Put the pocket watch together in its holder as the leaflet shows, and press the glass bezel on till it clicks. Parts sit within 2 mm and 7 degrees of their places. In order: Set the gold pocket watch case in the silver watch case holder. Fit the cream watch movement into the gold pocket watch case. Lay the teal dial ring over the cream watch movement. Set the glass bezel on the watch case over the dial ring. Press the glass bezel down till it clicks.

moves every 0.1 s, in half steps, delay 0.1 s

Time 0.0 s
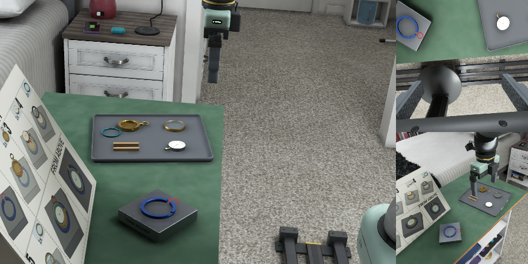C527 R514612546500600500504500600110e584527496

hold
B500496500
B500484500
B500469500
B500456500
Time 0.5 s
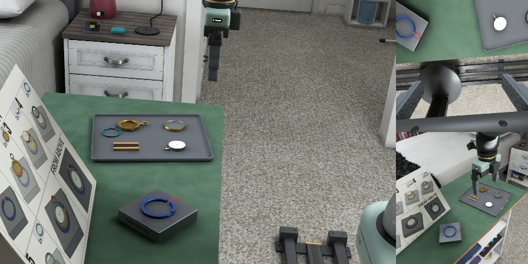C527 R514612550500600500504500600110e584527499

B500448500
B499444500
B499446500
B500453501
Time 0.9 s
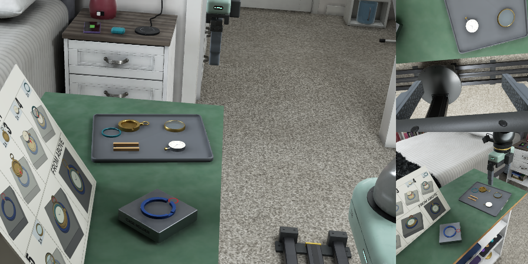C527 R515612574500600500504500600110e586527521

B500464501
B500478500
B500492500
hold
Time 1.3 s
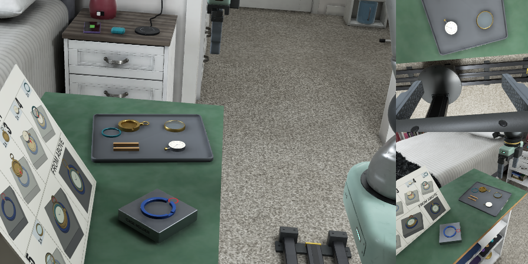C527 R516612588500600500504500600110e586527538

hold
hold
hold
R498502501500500500460
R490510504500500500460
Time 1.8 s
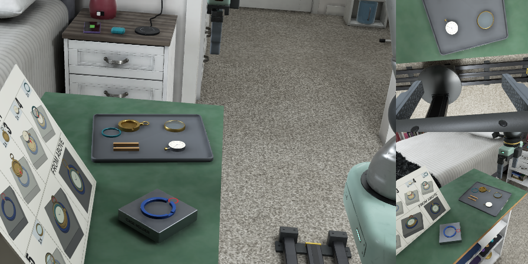C527 R516612587500600500504500600110e586527537

R476520508500500500460
R456540516500498500488
R437558523500496500500
R421570528500496500500
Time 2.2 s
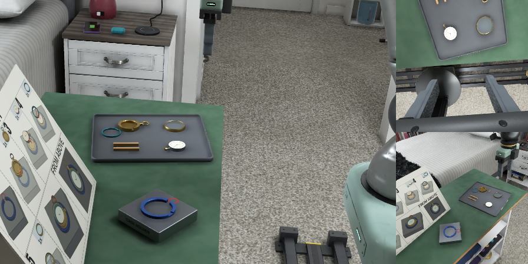C527 R510617589500600500504500600066e581529541

R415574529
R413576530501496502500
R415576529
R415576529500496500500
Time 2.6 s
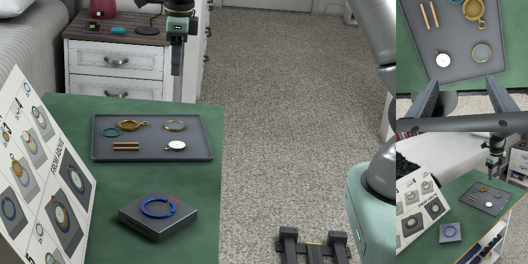C527 R492633596500600500501500600066e563541551

R415578529500496500500
R421580528501496502500
R432580523
R454576517501498502500
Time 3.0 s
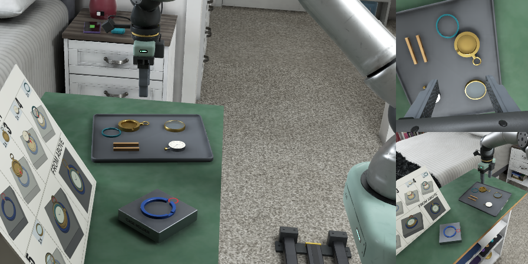C527 R474650602501600500498500600066e546560559

R476568508
R490546504
R497528502
R500512500
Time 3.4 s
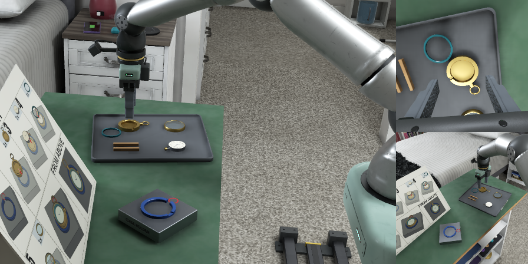C527 R467665605501600500497500600066e539572563

R500504500
hold
hold
R498514501
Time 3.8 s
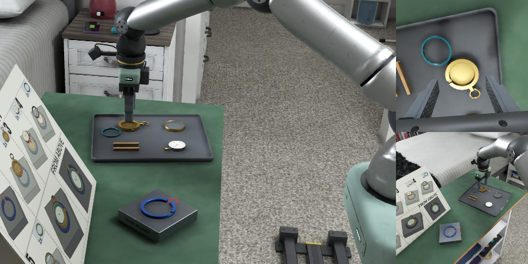C527 R467667605500600500497500600066e539573563

R498530501
R497534499
R499526498
R500514500
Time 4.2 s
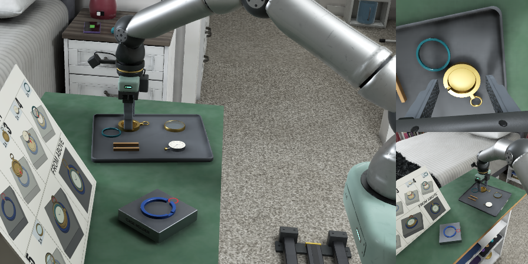C527 R466672605500600500497500600066e537575563

hold
hold
R500500500
R500502500500500500483
hold
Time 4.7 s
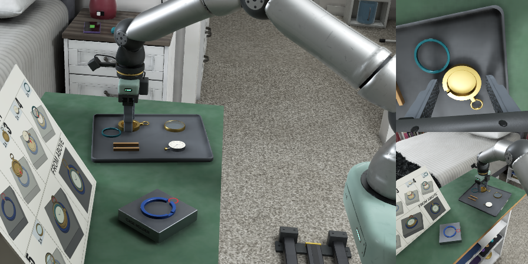C527 R466673605500600500497500600066e537576564

R500500500
hold
R500498500500500500494
R500484500
R501464497500498500500
